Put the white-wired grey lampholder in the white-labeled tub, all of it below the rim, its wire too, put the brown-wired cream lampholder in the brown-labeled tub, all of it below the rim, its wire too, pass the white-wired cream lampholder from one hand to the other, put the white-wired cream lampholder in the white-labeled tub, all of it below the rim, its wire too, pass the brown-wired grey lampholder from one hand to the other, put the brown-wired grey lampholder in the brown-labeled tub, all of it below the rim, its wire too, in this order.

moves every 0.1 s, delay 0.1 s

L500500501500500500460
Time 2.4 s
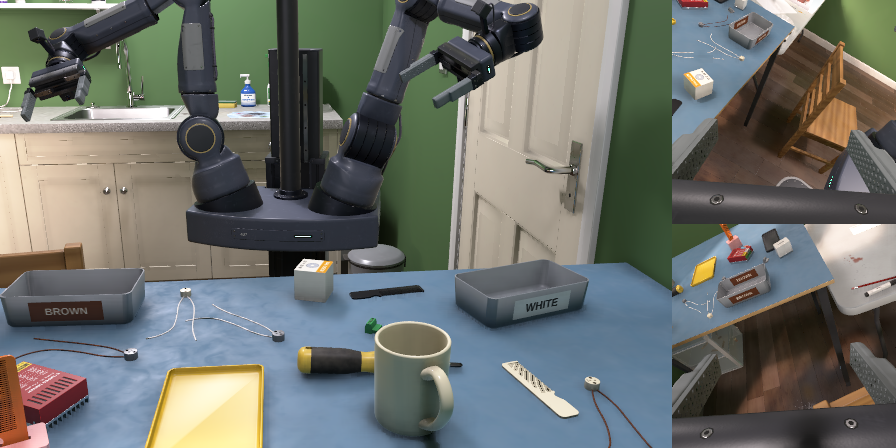C518 R359538576514550415404528501110e421476635 L541524542415547476459471586110e552480622

L500501502500499498460
R500500501 L500504504500498494460
L500508507501496489500
L500512510502494484500
L501513512502494482460
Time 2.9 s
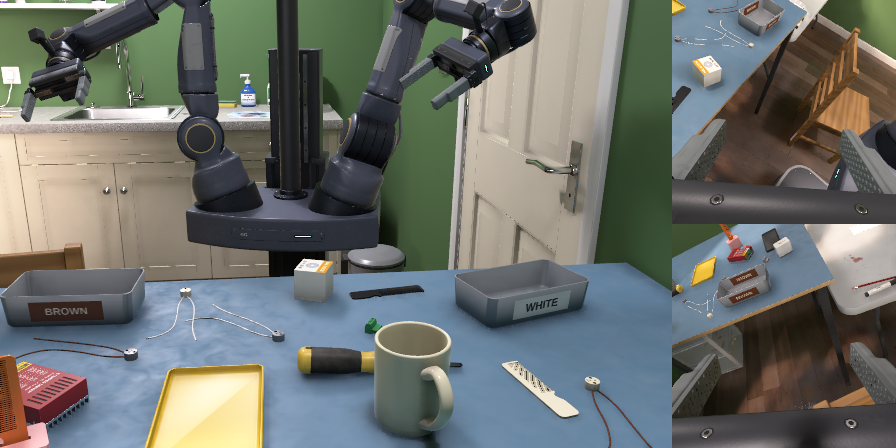C518 R359538576514550415404528501110e421476635 L541529545427562471449478583074e551481630

L502513512502494481460
L502513512502493481465
L502513512501493481500
L502513512501494481500
L502512512502494482500
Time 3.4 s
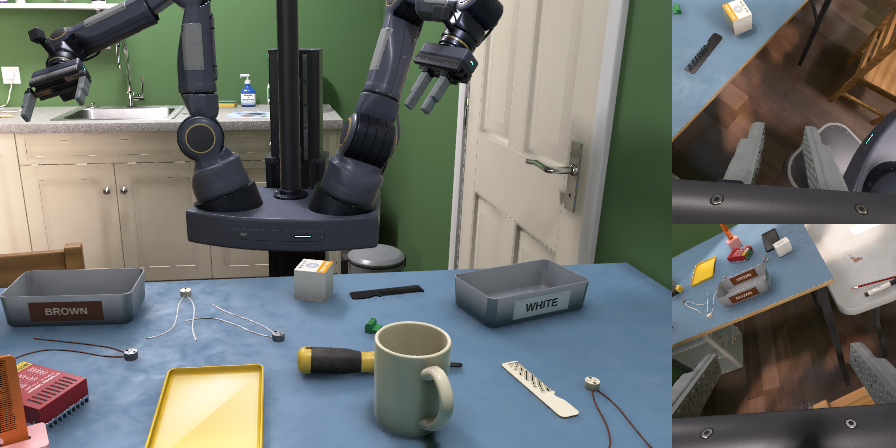C518 R359538576514550415404528501110e421476635 L542535551453582466436494576032e547483645

L502512512502493482500
L502512512502493482500
L502511513502494482500
L503511513502494481500
L503511512502494482500
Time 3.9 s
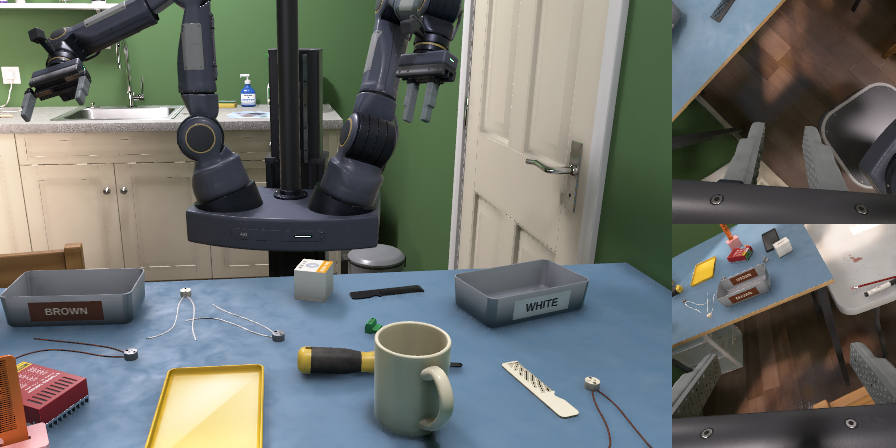C518 R359538576514550415404528501110e421476635 L544542558490593466428517567032e540485655

L503510512502494483500
L502508510501495485500
L502506507501496490500
L501504504501497494500
L501501502
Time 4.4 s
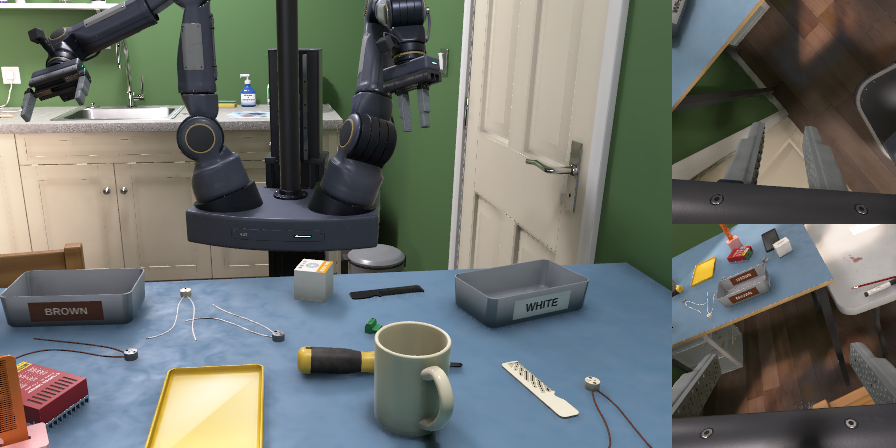C518 R359538576514550415404528501110e421476635 L544546562512594468428531562032e534486658

hold
hold
hold
B503500503
B512501510
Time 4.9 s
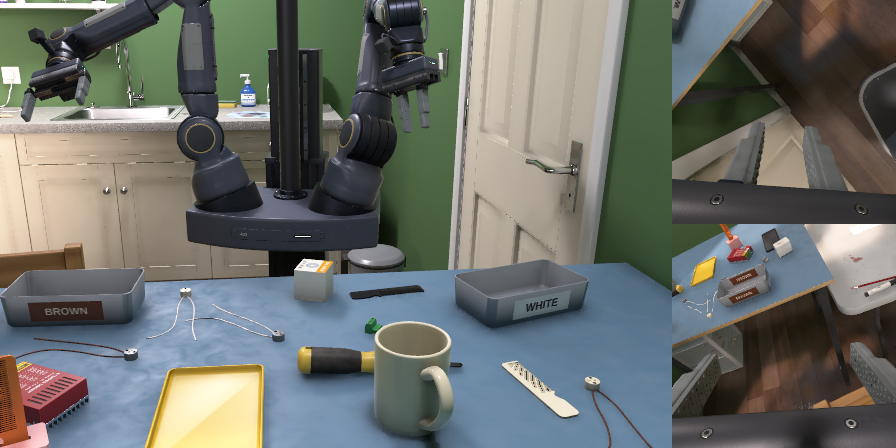C518 R359538575515550415404528500110e421476635 L545545562512594468428531562032e534486658

B524503520
B537504530
B547505538
B555507545
B561508550
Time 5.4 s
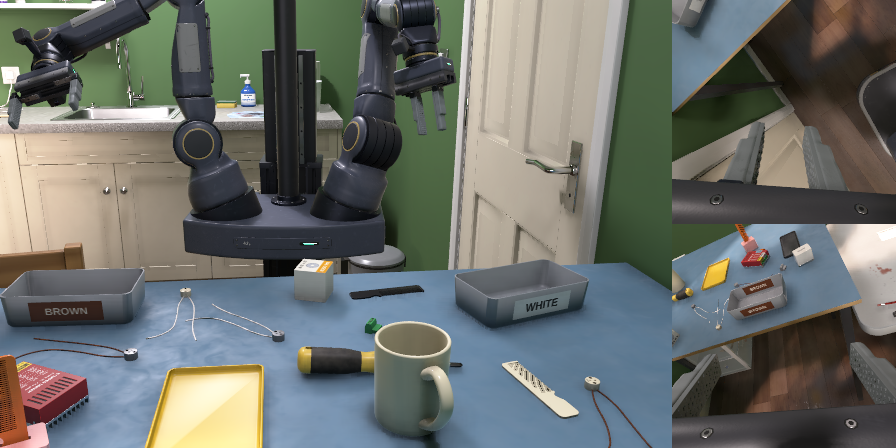C518 R370538537526550417405529487110e423476608 L556545548516594469420531552032e532486644

B565509554
B564508554
B565509555
B560508550
B555507545
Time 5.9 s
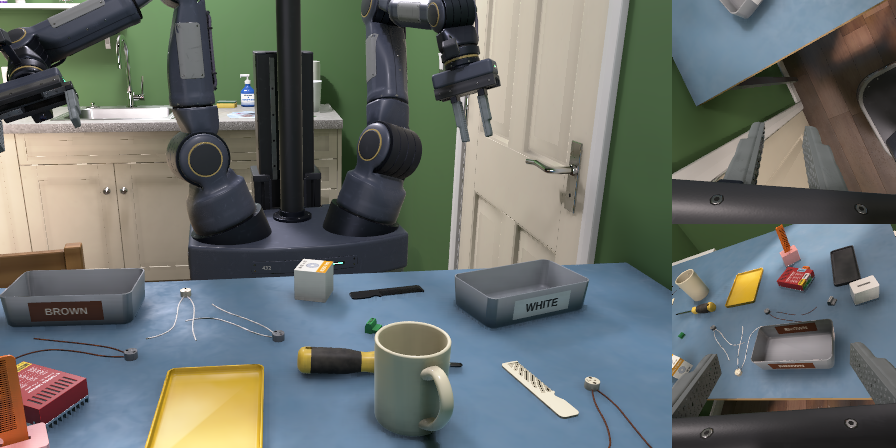C518 R395538484541550424409528469110e433476565 L575546532522594473412531536032e533486622

B547505539
B536504530
B525503520
B512501510
hold
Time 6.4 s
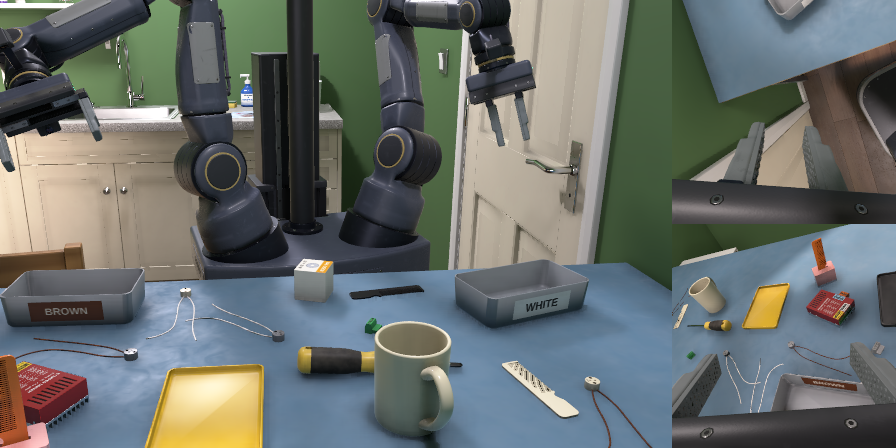C518 R408538464547551428412528462110e441476544 L584546526524594475409530528032e535486611

hold
hold
hold
hold
hold
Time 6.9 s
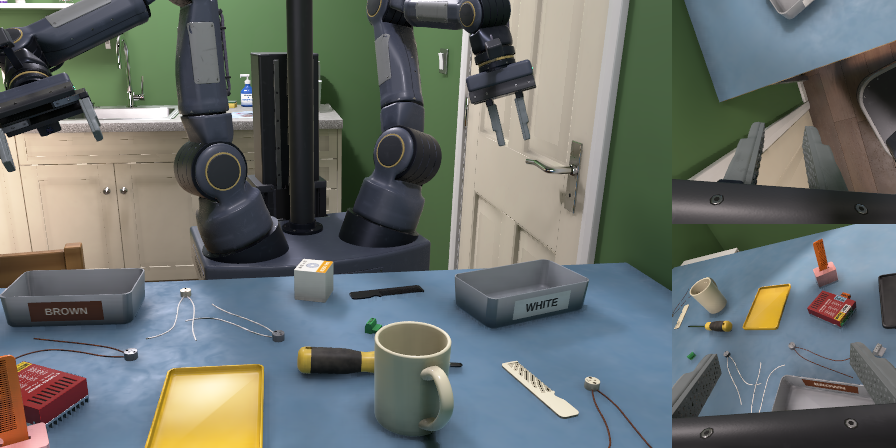C518 R408538465547550428412528462110e441476544 L584546526524594475409531528032e535486611

R506504492501498502460
R513510482502495505460
R520517471504492507460
R524521465505491509500
R528523463505490510460
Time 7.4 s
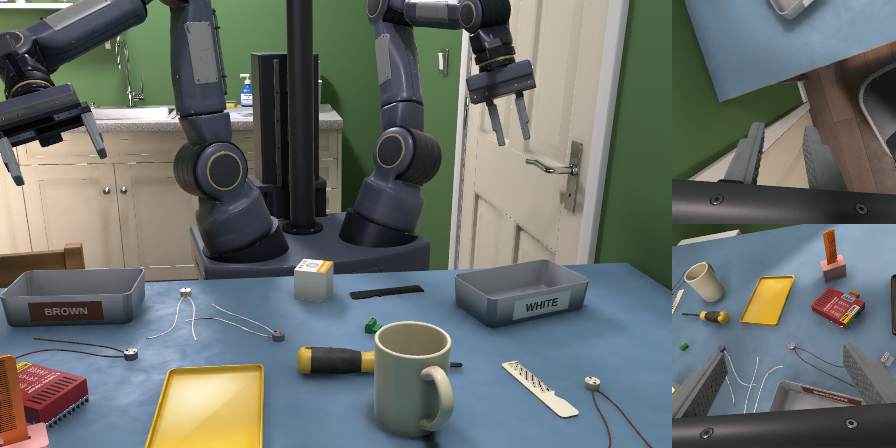C518 R417546451549560437414521453077e435476542 L583546526524594475409531528032e535486611

R531524465505489511460
R534525469505488512462
R537526473505488512500
R540527479506488512500
R542527485506488513500
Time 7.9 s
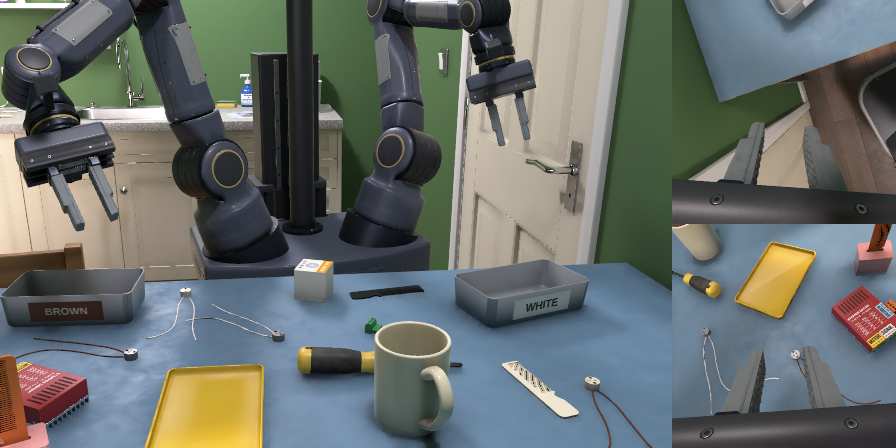C518 R434559438548575454422511438032e422479532 L583546526524594475409531528032e535486611

R544527490506488513500
R545527494506487512500
R544526499506488512500
R546526504505488512500
R546525511505488512500
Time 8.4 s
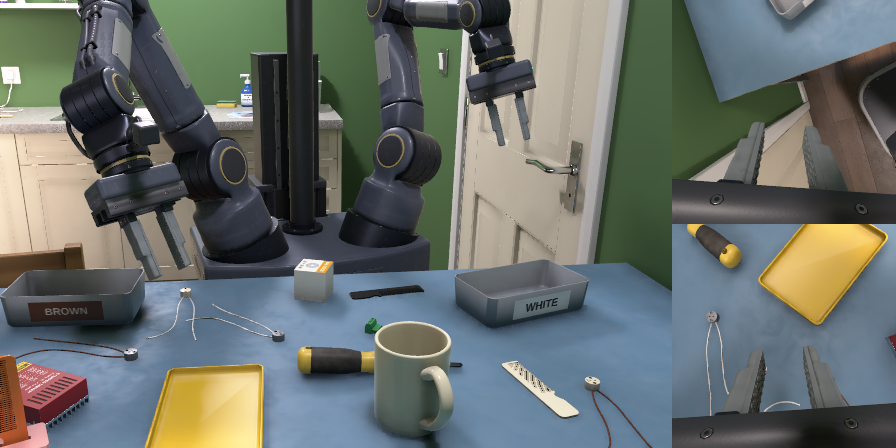C518 R460575435536590474439502421032e414485517 L583546526524594475409531528032e535486611

R545524516505489511500
R542521519505490510500e507509469
R539519519505491509500e509509470
R529514515503493507500
R521510511502495505500
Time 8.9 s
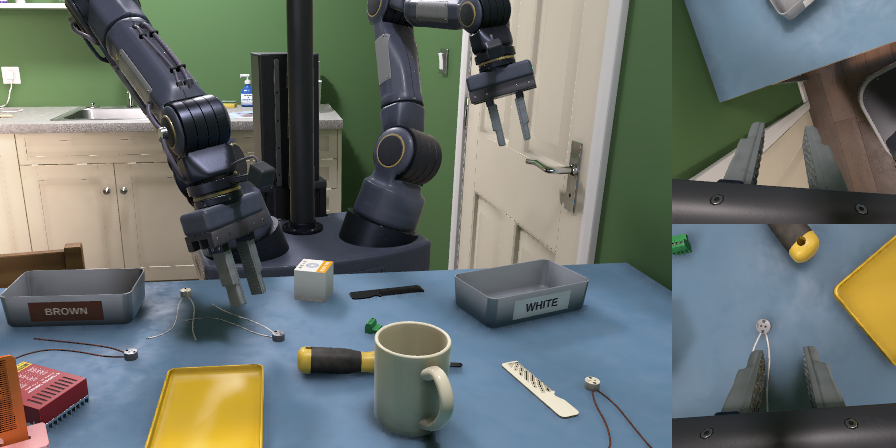C518 R479584443525596486452500412032e418490501 L584546526524594475409531528032e535486611

R510504506
R503501502501499500500
hold
R500499501500500500500
hold
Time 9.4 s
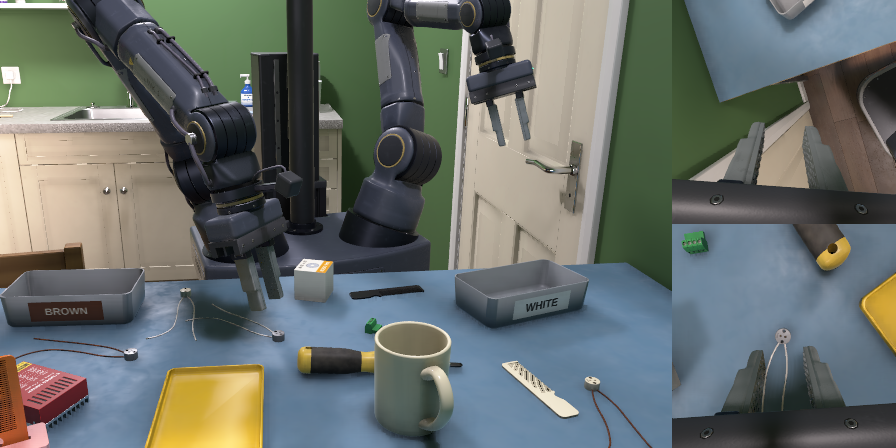C518 R482586444523597488454500411032e419490499 L584546526524594475409531528032e535486611

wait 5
R500499501
hold
hold
R502508500500500500496
R505517499
R506522498
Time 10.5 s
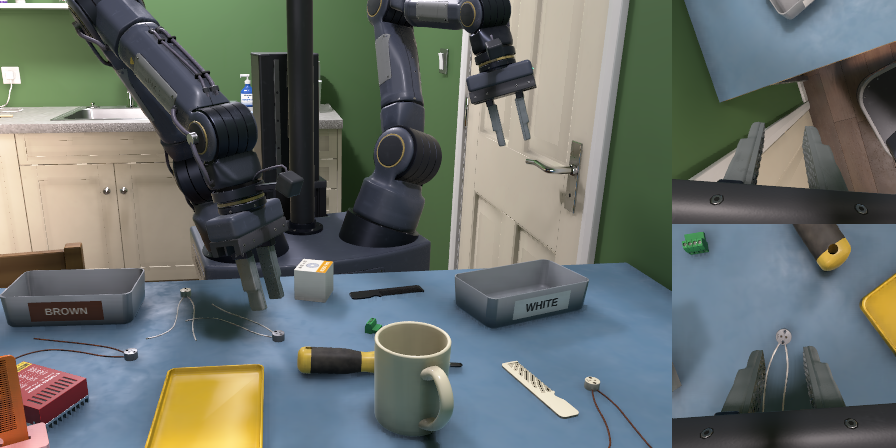C518 R483589444523597488454500411032e420491496 L584546526524594475409531528032e535486611

R505520498
R504517499
R504514499e508503492
R502508500e507500496
hold
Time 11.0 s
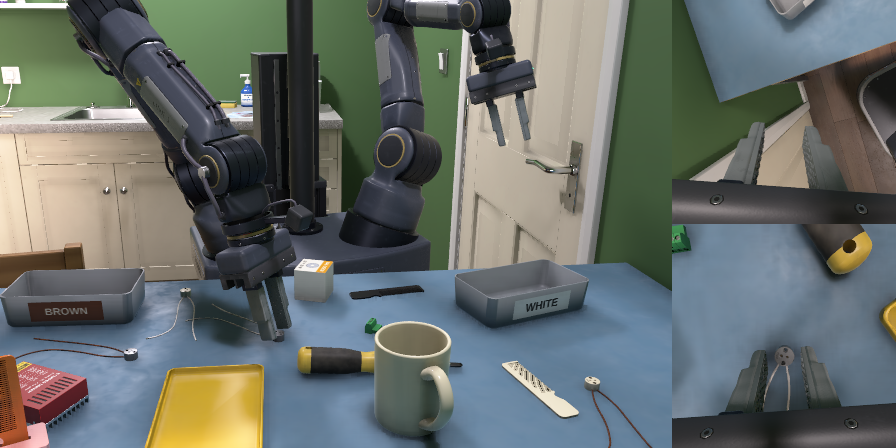C518 R485598443523597488454500411028e424494490 L584546526524594475409531528032e535486611

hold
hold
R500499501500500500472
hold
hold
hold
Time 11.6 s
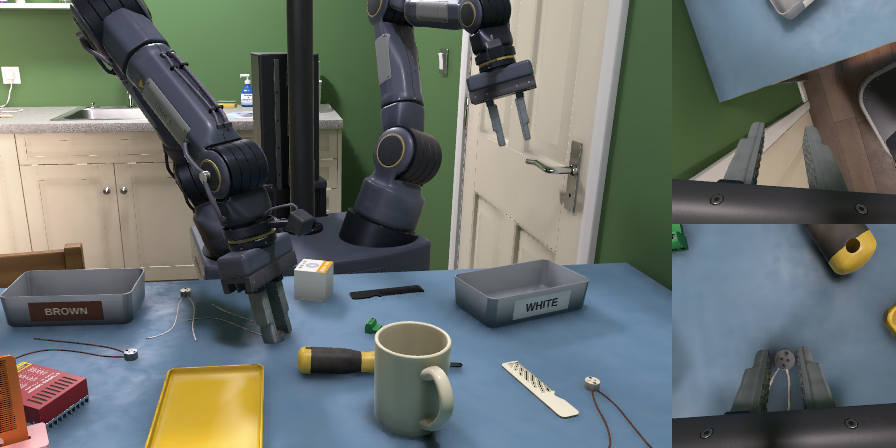C518 R485598443523597488454500411016e424494490 L584546526524594475409531528032e535486611

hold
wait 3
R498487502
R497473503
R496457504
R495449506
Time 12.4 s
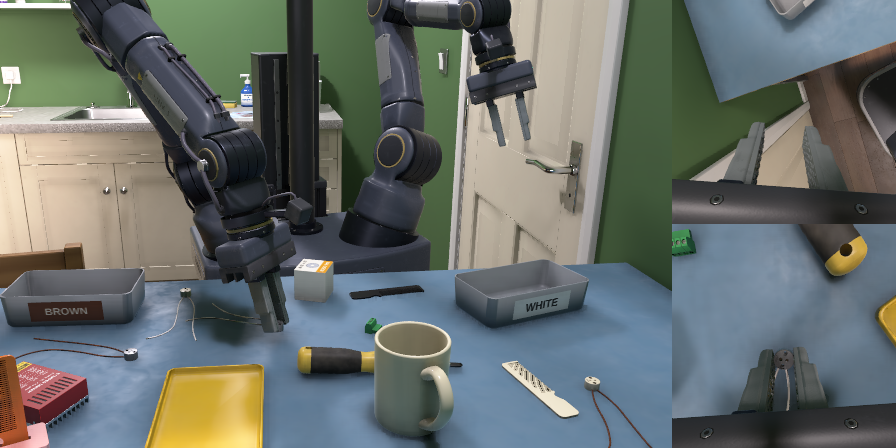C518 R484590444523597488454500411016e422490497 L584546526524594475409531528032e535486611

R498443507500498500500
R504445508500497500500
R516449510499494500500
R528455512498490500500
R540464514497486500500e506501493
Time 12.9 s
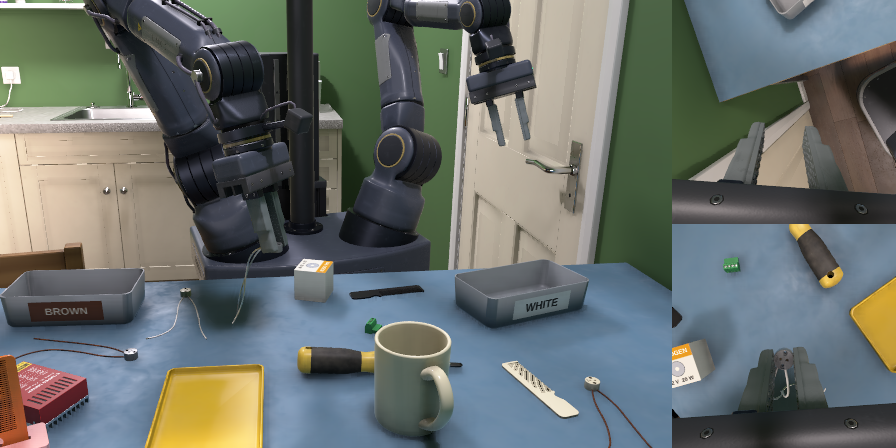C518 R488562448524596488460499408015e422484509 L583546526524594475409531528032e535486611

R548476515497484500500
R554484516496483500500
R556488516496482499500
R555492516496482499500
R555495516496482499500
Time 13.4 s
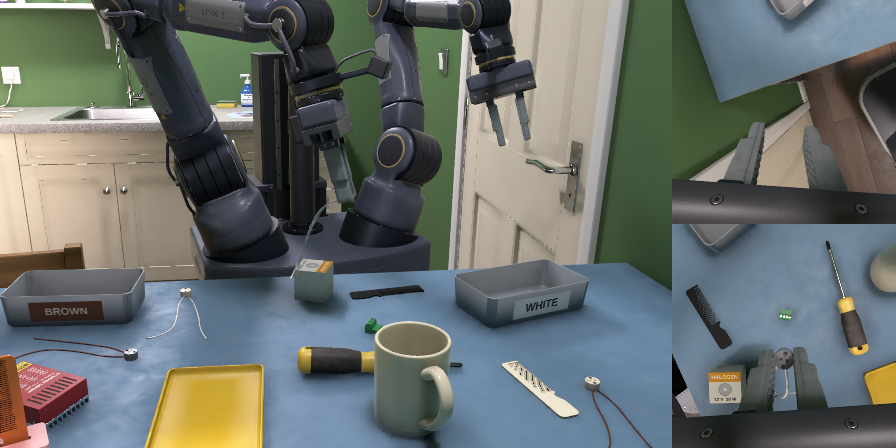C518 R517551456528596490493492401015e432487498 L584546526524594475409531528032e535486611

R556497517496482499500e534512474
R555498517496482499500e537513475
R555500517496482499500e541513479
R556500517496482499500e545513484
R554500516496482499500e546515488
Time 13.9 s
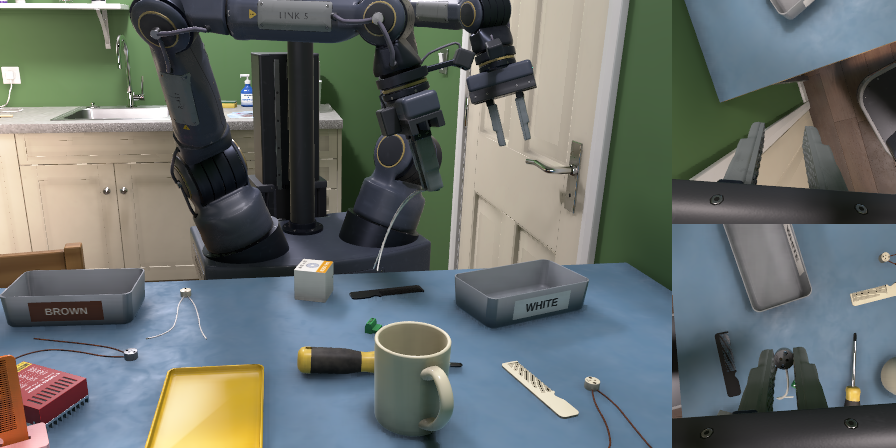C518 R544550464531595493522486404015e453494486 L584546526524594475409531528032e535486611

R555500517496482499500e549517492
R552500516496483499500e548517496
R549500515496484499500e547518500
R538500512497487499500e537515502
R525500509498491499500
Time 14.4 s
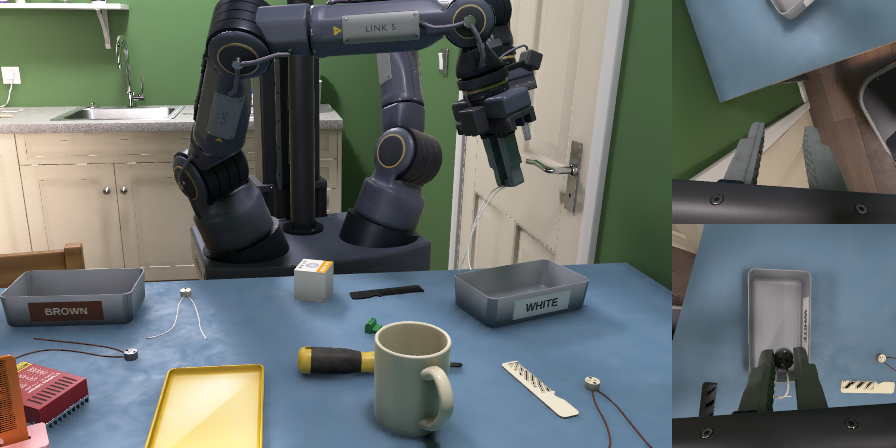C518 R573551472533595497552480417015e477503484 L584546526524594475409530528032e535486611

R513499505
hold
hold
R498499501500500500500
hold
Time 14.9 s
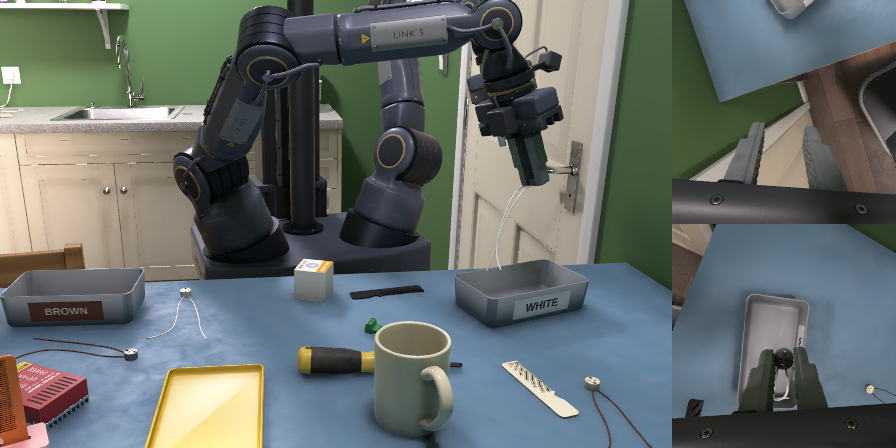C518 R577551473533594498555479420015e480504485 L584546526524594475409530528032e535486611

hold
hold
hold
hold
hold
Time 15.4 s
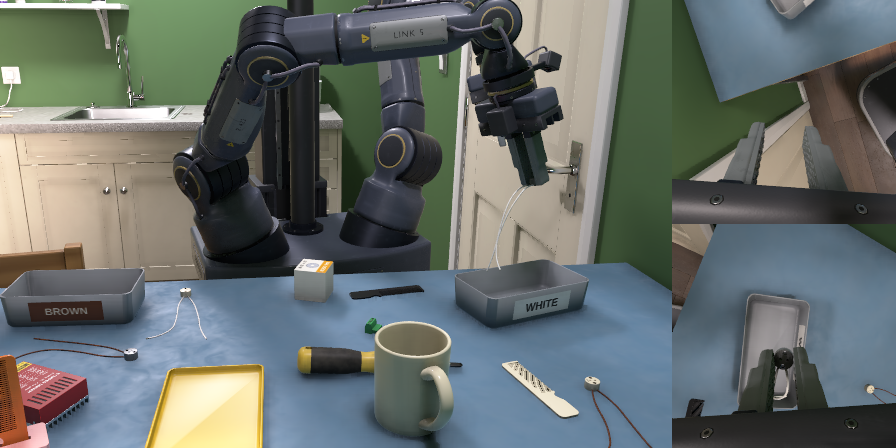C518 R577551473533594498555479420015e480504485 L584546526524594475409530528032e535486611

hold
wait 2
R498511502
R498524503
R502535504
R507541504
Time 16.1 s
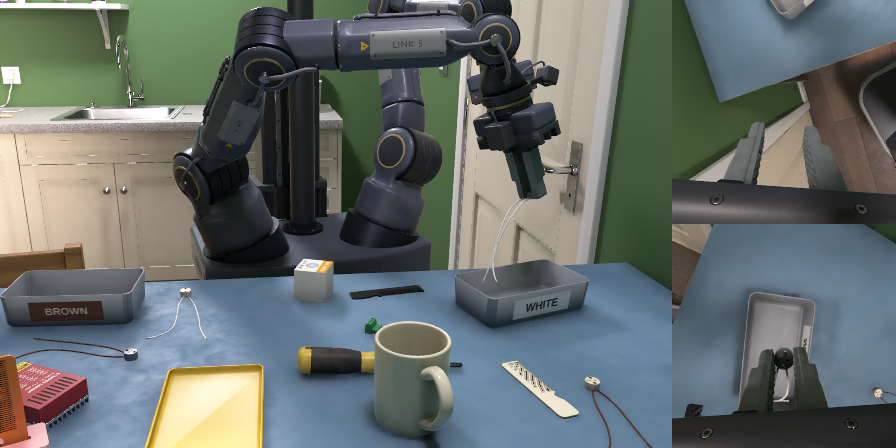C518 R578562474533594498556479420015e480505483 L584546526524594475409530528032e535486611

R517542502e518519493
R525540500e527525496
R525539499e526525498
R518540500e520522498
R509537501e512517496
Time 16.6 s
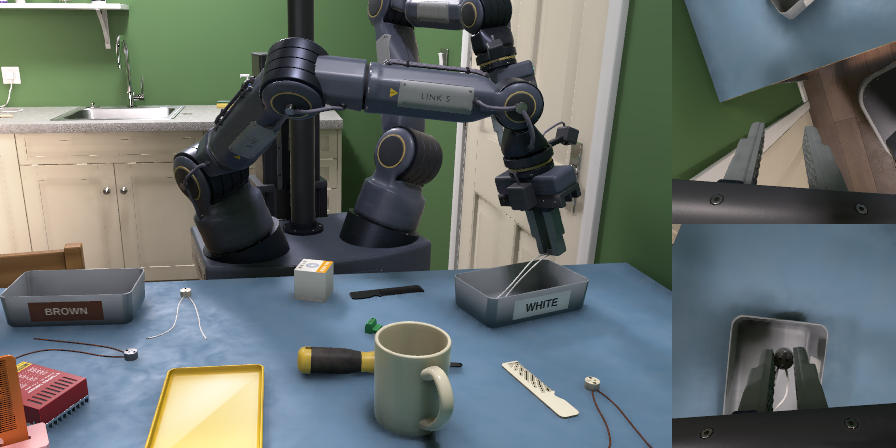C518 R589585474533594498556479420015e492517481 L584546526524594475409530528032e535486611

R502531500
R499525500
R498518501
R498509501
hold
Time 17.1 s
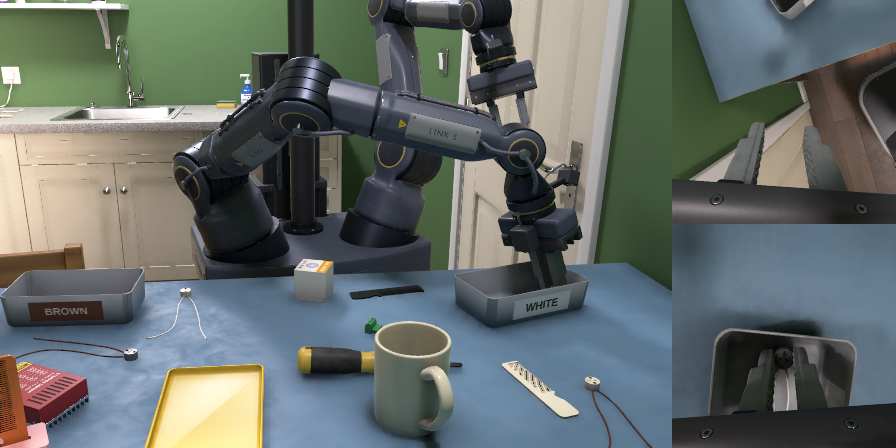C518 R589595474533594498555479420015e493521479 L584546526524594475409530528032e535486611

hold
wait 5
R498498501500500500513
hold
R499499500
hold
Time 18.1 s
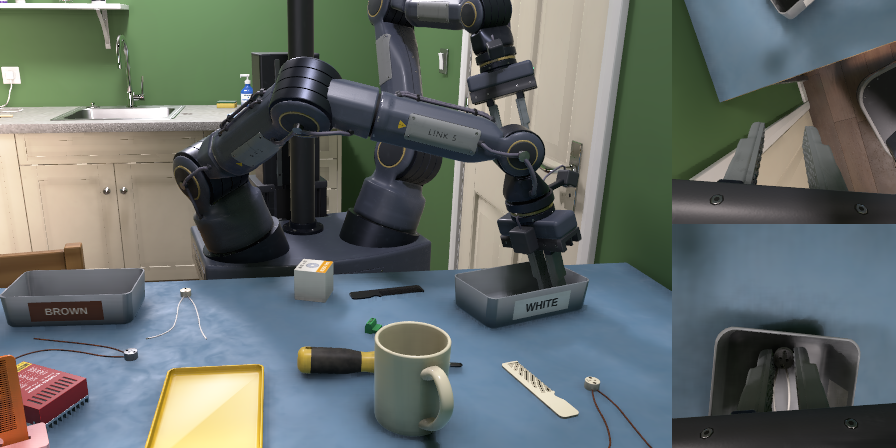C518 R589595474533594498555479420028e493521479 L584546526524594475409530528032e535486611

R498493501
R496482501
R494467501
R492454501e489483504
R491456492501503499504
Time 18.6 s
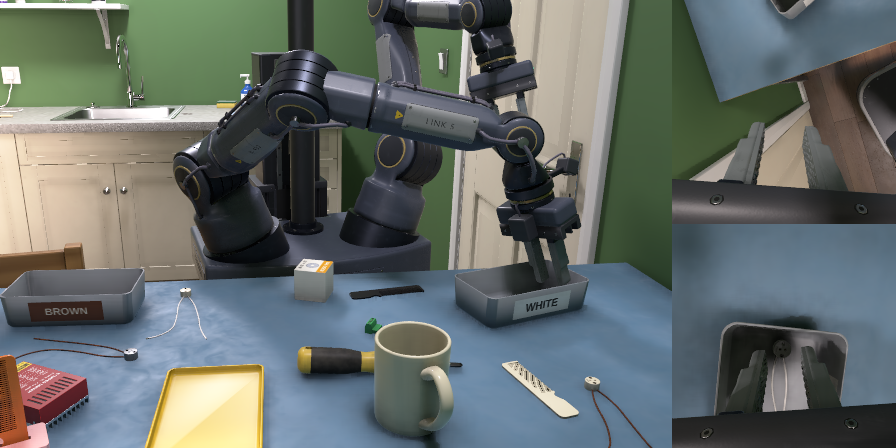C518 R587585474533594498555479420028e490516481 L584546526524594475409530528032e535486611

R490471476503510498500
R491488463505515496500
R491501457506517495500
R491508456506517496500
R491510455505518496500
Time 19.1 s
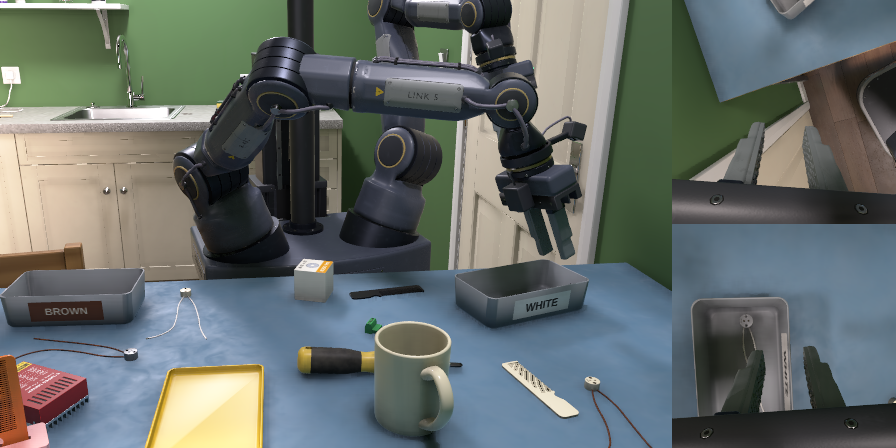C518 R583576458538593497536483408032e484516477 L584546526524594475409530528032e535486611

R491510455505518495500e492515486
R491511455505518495500e493517485
R491510455505517495500
R491510456505517495500
R491510457505517496500
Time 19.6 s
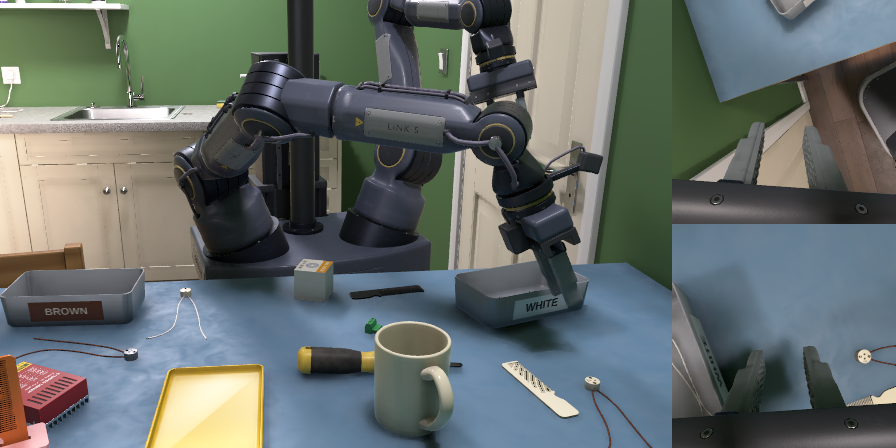C518 R579582434544590493503491400032e482524470 L584546526524594475409530528032e535486611

R492510458505517496500
R493508465504514496500
R494505475503511497500
R496502485502507498500
R498501494
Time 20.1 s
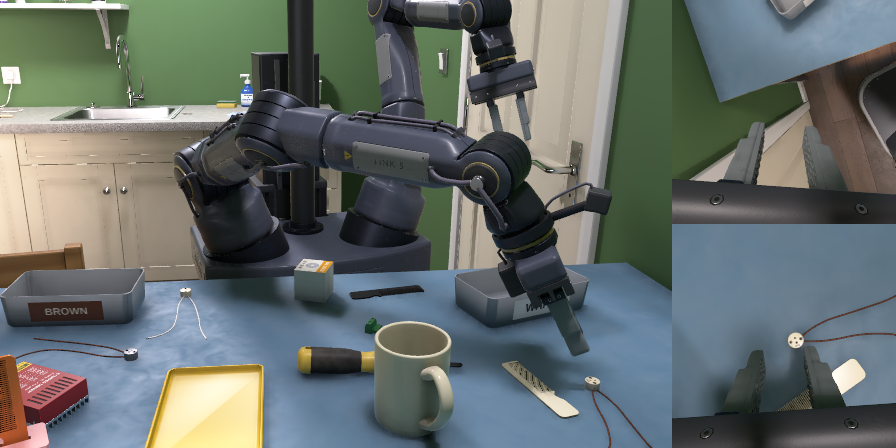C518 R575586415547587489476500403032e484532467 L584546526524594475409530528032e535486611

hold
hold
R503506500499500500496
R507514499
R510518499
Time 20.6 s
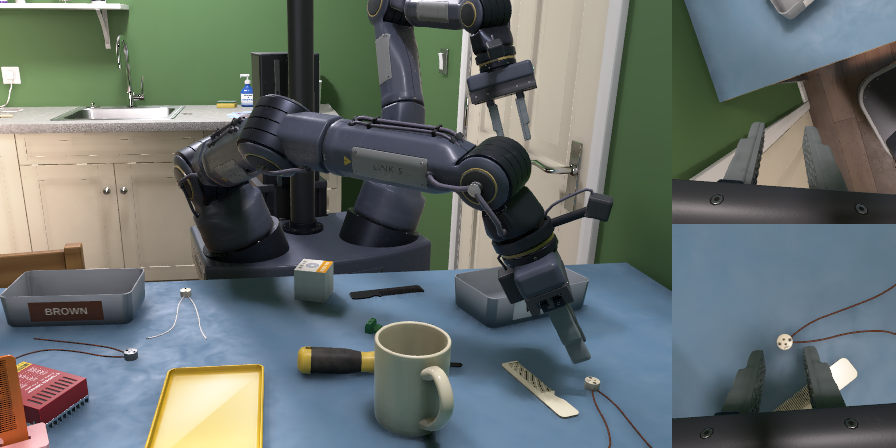C518 R577590414547587488476500403030e486535468 L584546526524594475409530528032e535486611

R509517498
R507515499
R505512499
R503506500
R501501500500500500500
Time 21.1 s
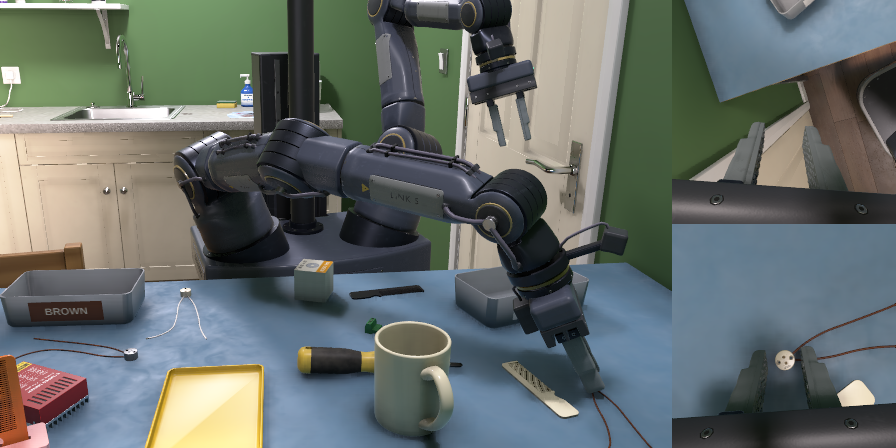C518 R581597413547587488476500403028e492542469 L584546526524594475409530528032e535486611

hold
R499499501
hold
R499499501500500500472
hold
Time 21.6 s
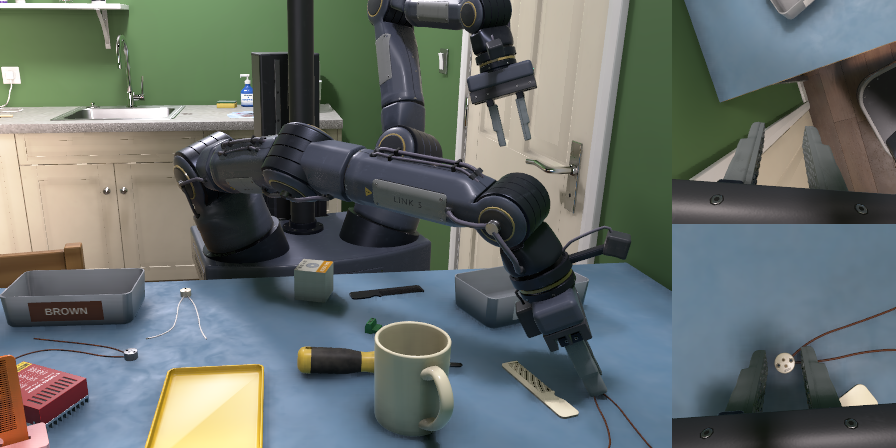C518 R581597413547587488476500403028e492542469 L584546526524594475409530528032e535486611

R499499501
hold
hold
hold
hold
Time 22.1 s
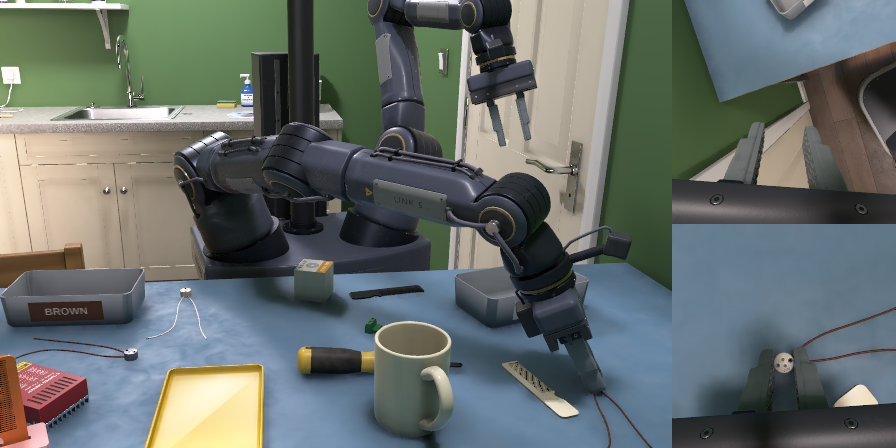C518 R581597413547587488476500403016e492543469 L584546526524594475409530528032e535486611

hold
R496487502
R493473504
R489458506
R487450508e485473501
R483445509500499500500
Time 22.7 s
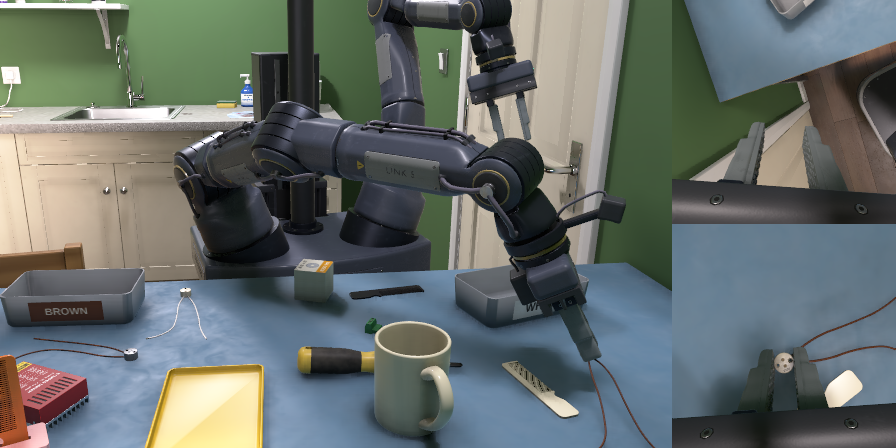C518 R577581415547587488476500403016e487532469 L584546526524594475409530528032e535486611

R478449510500497501500
R469452512499494503500
R461459515498491504500
R454469516498489505500
R448477517497487506500
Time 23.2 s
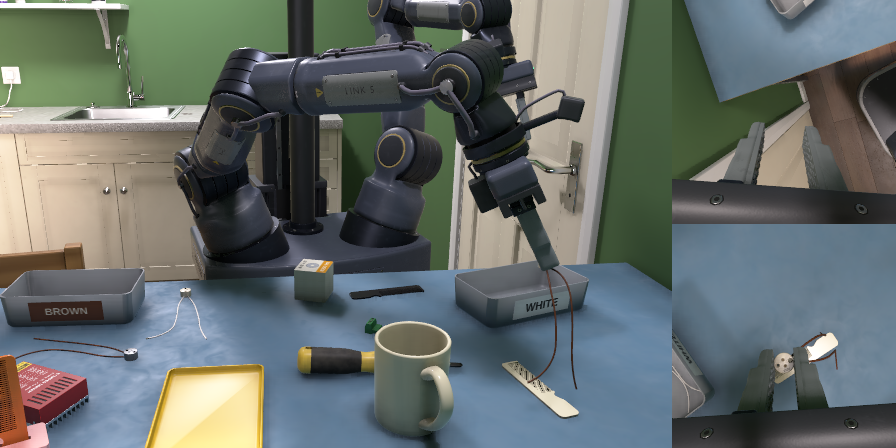C518 R558557422543590491490495401016e470514471 L584546526524594475409530528032e535486611

R445484518497485507500e454477504
R444488518497484507500e455481506
R444491517497484508500e457483509
R442491517497484508500e458482513
R444493517497485508500e460484515
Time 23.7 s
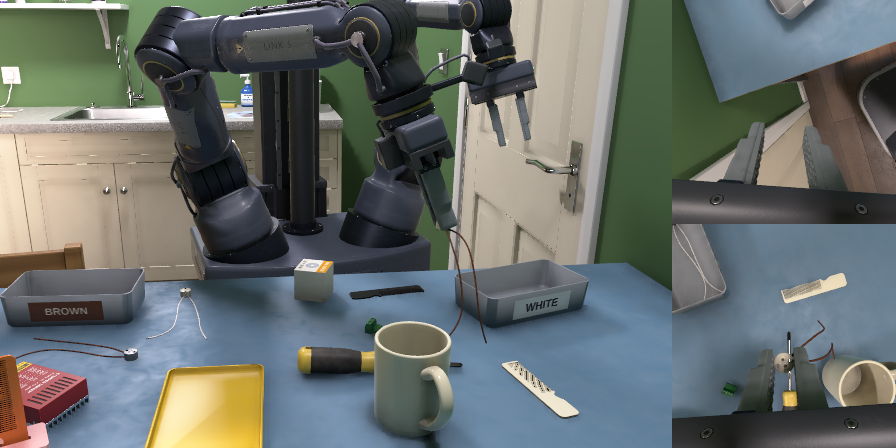C518 R531552430534594495516489402016e446503476 L584546526524594475409530528032e535486611

R443494517497484508500
R443496517497484508500
R442497517496484507500
R442498518496484507500
R443499517497484508500e469488529
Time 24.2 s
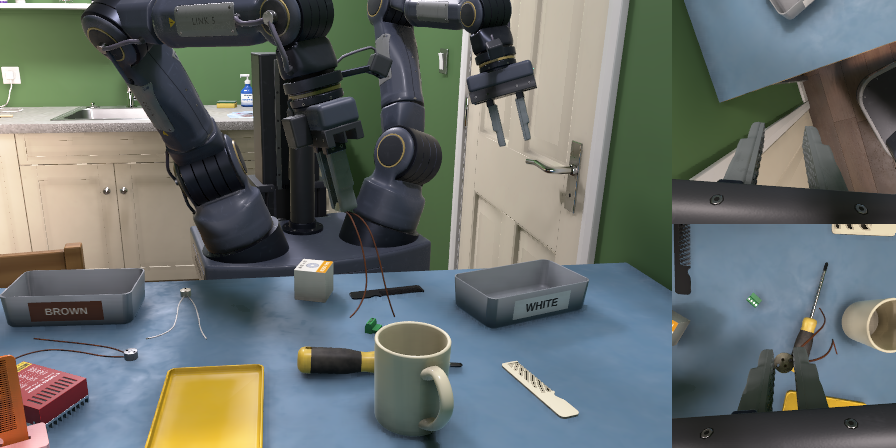C518 R498550440521598496548486413016e426494489 L584546526524594475409530528032e535486611

R443500517497484508500e472489532
R443500516497484508500
R443500517497484508500
R442499517496484508500
R442499516496484508500
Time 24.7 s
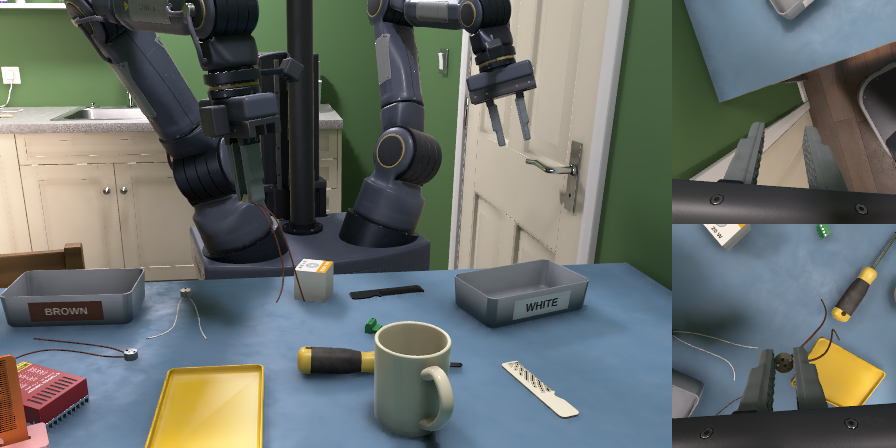C518 R471550448510599494570489430015e415486511 L584546526524594475409530528032e535486611

R443499516496484507500
R443499516497484508500
R444499516496484508500
R444499516496484508500
R444498516497485507500
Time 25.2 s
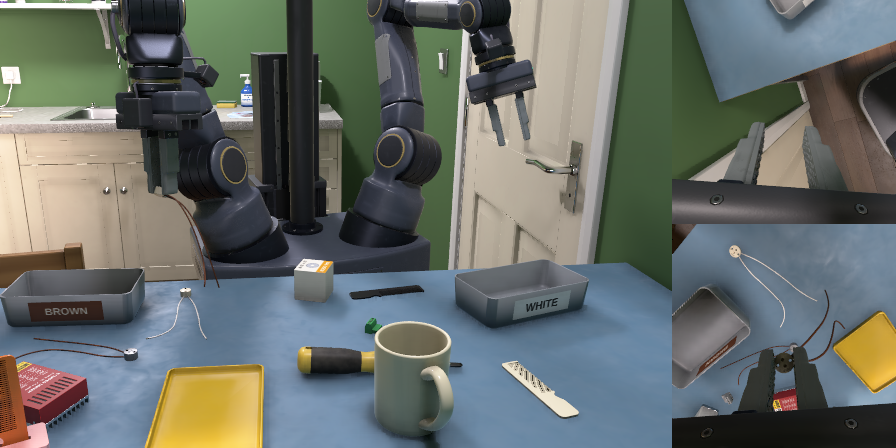C518 R441550456499599488588495453015e424478538 L584546526524594475409531528032e535486611

R443498515497484508500
R444499514496484508500
R446499515496485508500
R451498514497486507500
R460498511497488506500
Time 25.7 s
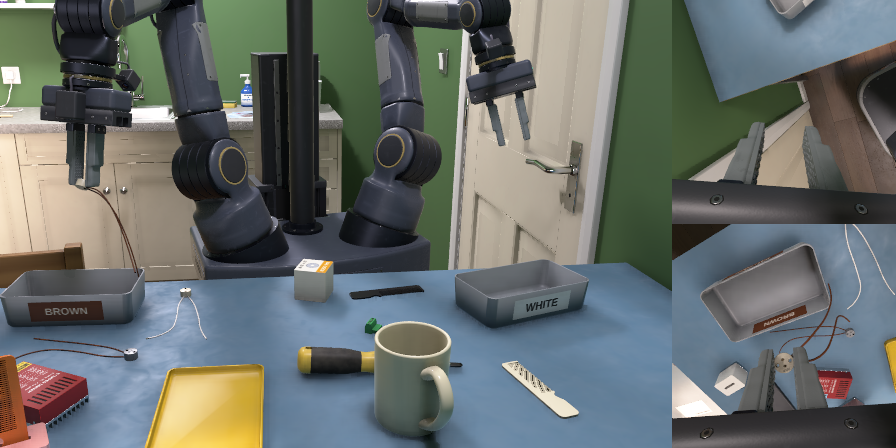C518 R412549464491597480598505480015e433478551 L584546526524594475409531528032e535486611

R473499507498492504500
R486499504499496503500
hold
hold
hold
